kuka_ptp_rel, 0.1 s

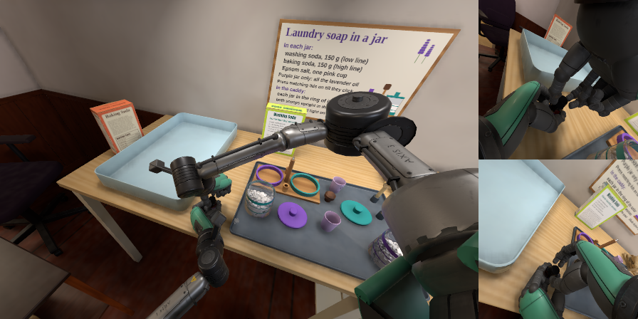R joints 101 32 -109 114 58 -97 131, 461 -113 76, 0 0 -100, 69 -73 0, 26, tips 15 26 124, 24 68 126, 6 68 125, -9 40 66, -21 39 59. L joints 27 11 -70 99 -45 -67 152, 473 -123 34, 63 -68 -38, -73 -68 1, 0, tips 18 -38 122, 17 -52 122, 6 -46 61, -10 -43 56, -22 -41 51. Torso joints 244. Base. Head -24 33. Camera 135 -36 507, 69 -34 -63, -40 -91 5

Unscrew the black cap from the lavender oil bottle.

R: GRIP(24.9)
R: SET_thumb({thumb_x -0.1, thumb_y 1.5, thumb_z -0.1})
R: SET_index({index_x 0.0, index_y -2.5, index_z 0.0})
R: SET_middle({middle_x 0.0, middle_y -1.5, middle_z 0.0})
